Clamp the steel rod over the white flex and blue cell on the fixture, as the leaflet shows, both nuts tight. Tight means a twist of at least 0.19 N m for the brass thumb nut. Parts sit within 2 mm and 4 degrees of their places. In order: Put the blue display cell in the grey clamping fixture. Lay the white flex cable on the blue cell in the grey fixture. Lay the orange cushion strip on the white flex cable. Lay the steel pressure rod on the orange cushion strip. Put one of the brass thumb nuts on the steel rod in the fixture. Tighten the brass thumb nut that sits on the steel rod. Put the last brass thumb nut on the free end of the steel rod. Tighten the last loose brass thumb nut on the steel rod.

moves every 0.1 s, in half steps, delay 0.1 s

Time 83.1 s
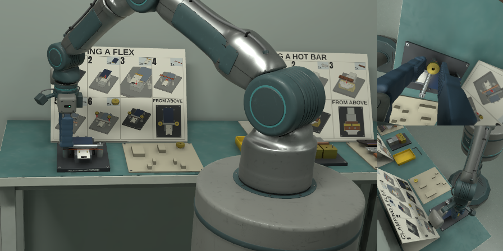C520 R423670656498600508464492593031e483549600

R489498487501374503500
R493498483499374502500
R497496482500374500500
R501496482500374500500
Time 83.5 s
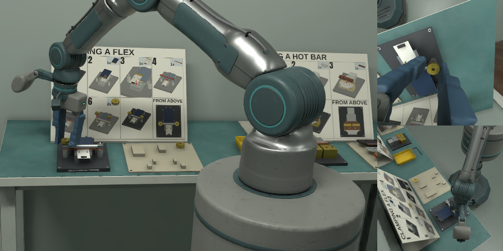C520 R421670654493600504409492540031e484549600

R504496481500374500500
R507498482498376500500
R510498484498376499500
R514498487498374499500
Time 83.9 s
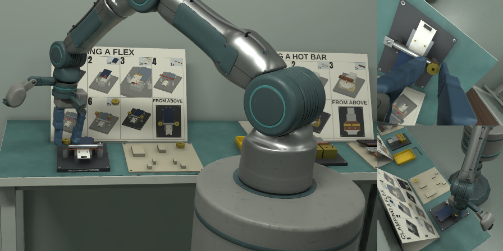C520 R421670650493600496416492446031e484549600

R517496488500374500500
R520496490500374500500
R522496494499374498500
R520498498500374498500
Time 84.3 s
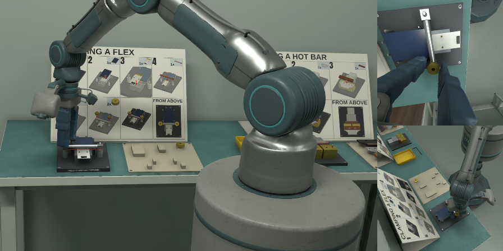C520 R423670648498600492479492403031e484550601

R518498504500376498500
R517496508500376500500
R515496510501376498500
R514496511501374498500
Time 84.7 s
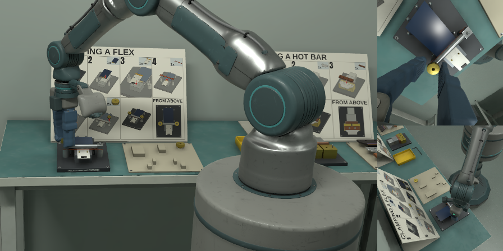C520 R427670649505600494570492429031e483551601

R508498514502374499500
R506496517502374499500
R502496516502376500500
R496496512502376500500
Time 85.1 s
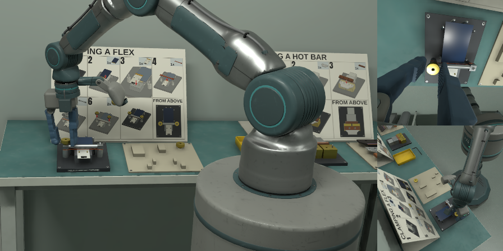C520 R428670652509600500600491499031e483551600

R494498509502402500500
R497496503502448501500
hold
hold
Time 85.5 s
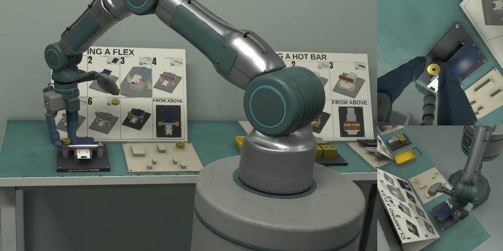C520 R427670654507600505579491561031e483551600

R504498498500502500500
hold
R503498500500500500484
hold
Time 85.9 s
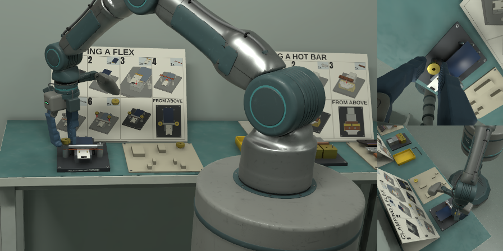C520 R427670654507600505579491561031e483550600

hold
R504496498
R504496498500508500500
R506496492500550500500
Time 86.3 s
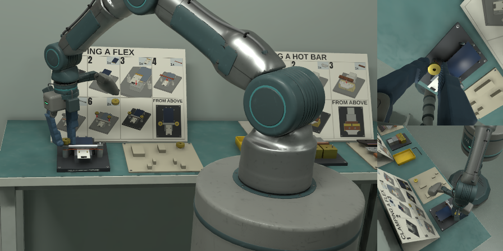C520 R427670654507600505579491561024e483550600

R507496488500596500500
R506496485500620500500
R503496484498624499500
R500496484498626500500
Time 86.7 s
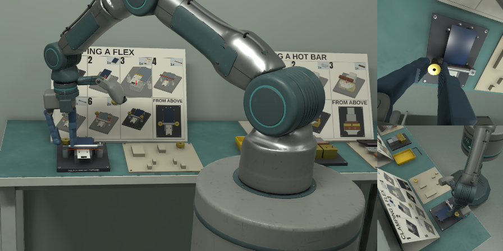C520 R428671652508600502599491511024e482551600

R498496484498626500500
R495496487498624501500
R493496488498624501500
R490496490499626501500
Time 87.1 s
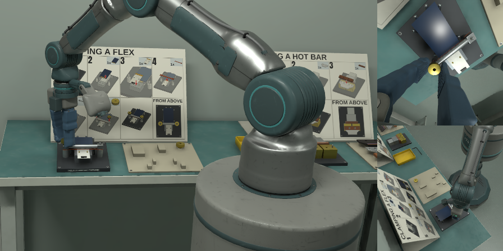C520 R426671649506600494563491423024e483552601

R489496495499626502500
R488496498499626502500
R488496500500626502500
R490496503500626502500
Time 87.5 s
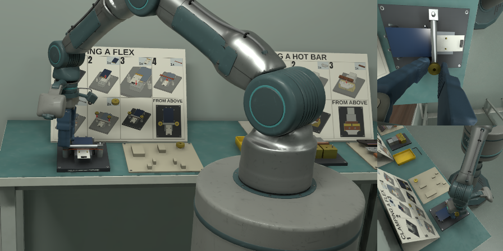C520 R424671649499600492480492402024e484552601

R492496507501624502500
R493496509501624502500
R495496510500626503500
R499496512501626503500
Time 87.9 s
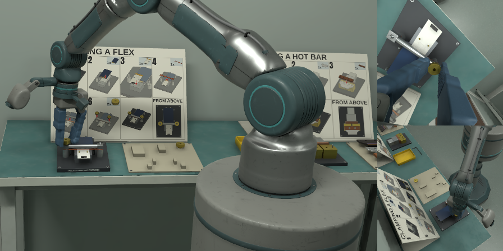C520 R421671650493600496412492454024e484550601

R501496513501624503500
R504496513500624500500
R509496511500626500500
R512494511502626501500
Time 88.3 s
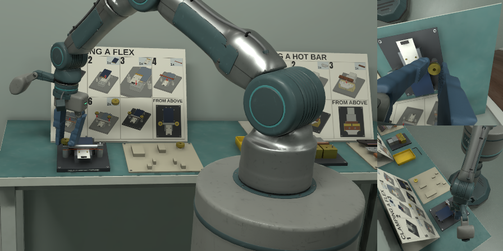C520 R421671653492600502405492529024e484549600

R514494508503626501500
R515494505501624499500
R518494503500624500500
R517494501500626500500
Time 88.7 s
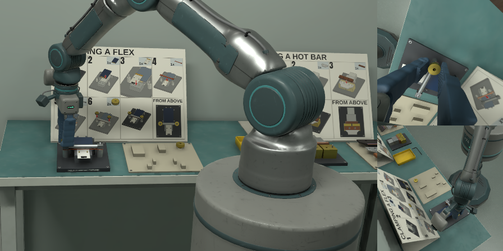C520 R423671655496600508462491592024e484548599

R517494497500618500500
R512494497500576498500
R508494498500530498500
hold
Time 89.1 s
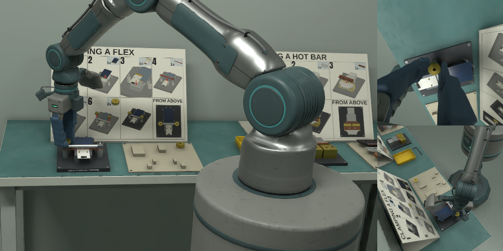C520 R425671655503600508538492592024e483549599

hold
R504494498502500499514
R504494498502500499507
hold
R504496500
